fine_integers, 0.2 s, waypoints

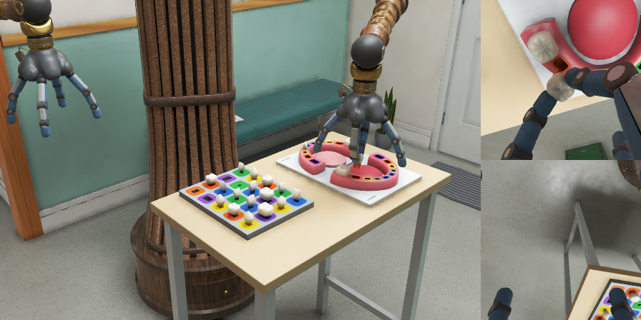R 556 -377 232, 0 0 -100, 0 100 0, 195, tips 0 -110 179, 109 0 179, 0 109 179, -109 0 179. L 685 427 112, 0 0 -100, -83 56 0, 20, tips 0 20 179, 115 0 177, 0 -20 179, -116 0 177. Base. Camera 1859 -44 689, -89 11 -43, 13 99 -2
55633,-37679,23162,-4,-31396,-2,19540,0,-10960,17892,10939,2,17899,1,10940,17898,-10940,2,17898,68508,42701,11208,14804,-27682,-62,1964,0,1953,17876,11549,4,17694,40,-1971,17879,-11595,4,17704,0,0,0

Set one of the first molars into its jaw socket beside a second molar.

55645,-37678,23156,-4,-31400,-11,19540,0,-10955,17894,10935,2,17900,1,10935,17900,-10935,2,17900,68497,42629,9619,14813,-27683,-62,469,0,508,17109,11513,4,17710,26,157,16642,-11583,4,17713,6,-1,1
